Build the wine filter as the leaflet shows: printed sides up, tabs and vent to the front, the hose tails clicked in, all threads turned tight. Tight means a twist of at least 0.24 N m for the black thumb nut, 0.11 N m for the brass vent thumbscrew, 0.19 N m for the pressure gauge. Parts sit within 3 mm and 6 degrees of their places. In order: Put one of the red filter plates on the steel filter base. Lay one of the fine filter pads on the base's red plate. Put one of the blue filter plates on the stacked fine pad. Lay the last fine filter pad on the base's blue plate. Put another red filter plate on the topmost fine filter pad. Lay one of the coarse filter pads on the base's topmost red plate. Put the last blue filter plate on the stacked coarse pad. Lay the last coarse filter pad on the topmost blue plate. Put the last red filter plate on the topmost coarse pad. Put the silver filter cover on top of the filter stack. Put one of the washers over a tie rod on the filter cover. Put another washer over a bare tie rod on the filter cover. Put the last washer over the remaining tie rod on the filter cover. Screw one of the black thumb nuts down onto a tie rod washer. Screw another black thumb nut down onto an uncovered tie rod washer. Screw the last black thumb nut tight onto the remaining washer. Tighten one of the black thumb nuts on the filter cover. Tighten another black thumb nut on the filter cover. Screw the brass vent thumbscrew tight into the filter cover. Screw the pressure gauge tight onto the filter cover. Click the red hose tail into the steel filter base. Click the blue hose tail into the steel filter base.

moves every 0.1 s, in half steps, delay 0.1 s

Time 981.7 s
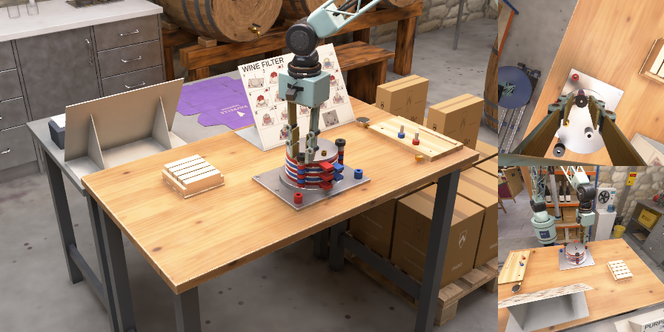C530 R534698618500600501423499564040e624548577

hold
hold
hold
hold
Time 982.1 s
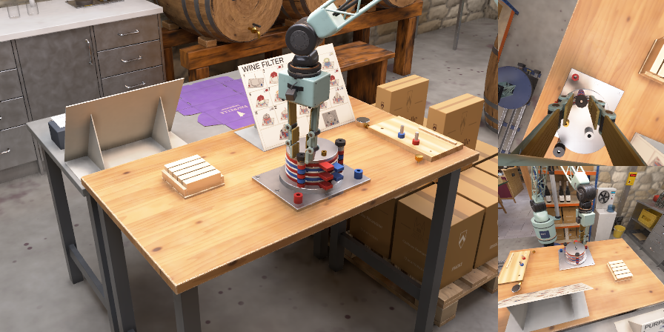C530 R534698618500600500423500564040e624548577

hold
R500472500
R501448502
R500454504500492500500
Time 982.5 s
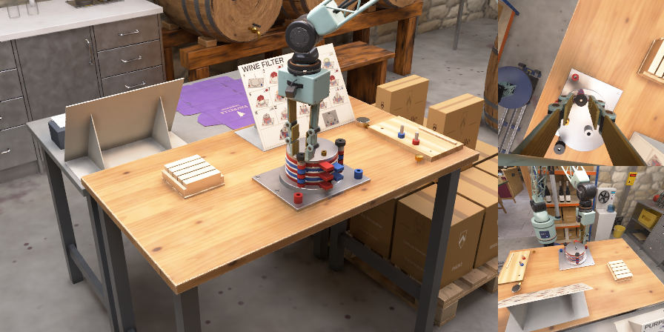C530 R534694618500600501423499564040e625547577

R499480510499482498500
R498494513499462498500
R498496517500442500500
R499500522500430500500
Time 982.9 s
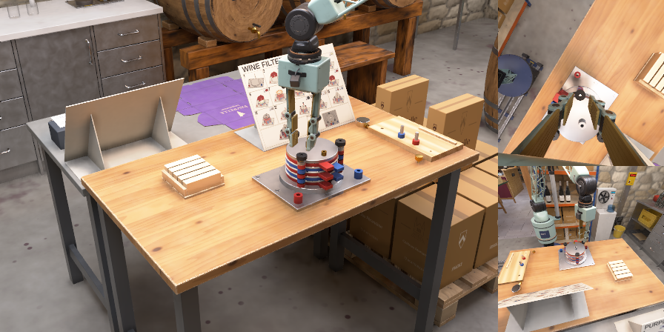C530 R534689620500600500411500545040e627546577

R500502523499428498500
R498502524500428500500
R498504524500428500500
R500502523500428500500
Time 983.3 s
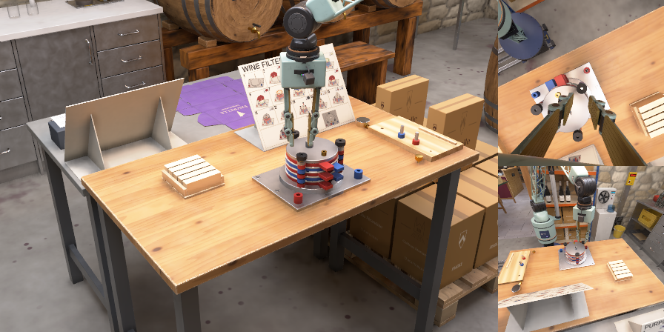C530 R533689625500600499400500491040e626547580

R498502524502428499500
R498500524503428501500
R498500524501428502500
R498502524500428500500
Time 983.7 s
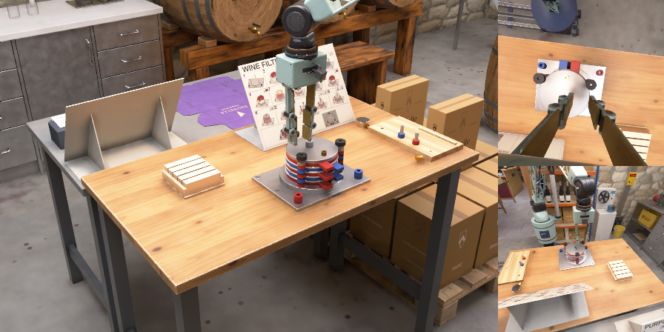C530 R533689630500600500421500439040e625549583

R498504524500428500500
R497502523500428500500
R498500524501430502500
R498502524503430501500
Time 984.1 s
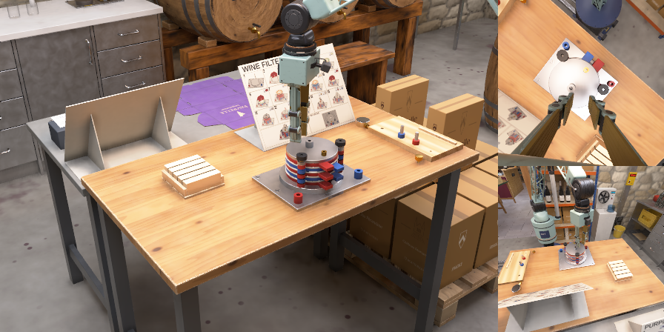C530 R532690636500600499466499406040e624551586

R500502525503428501500
R498502524500428500500
R498502524500428500500
R497502523500428500500
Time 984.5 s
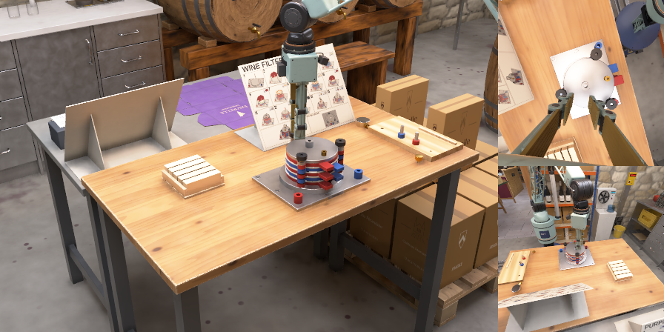C530 R532690641500600499521499402040e623552589

R498502524503428501500
R499502526503428501500
R499502526500430500500
R499502526500430500500
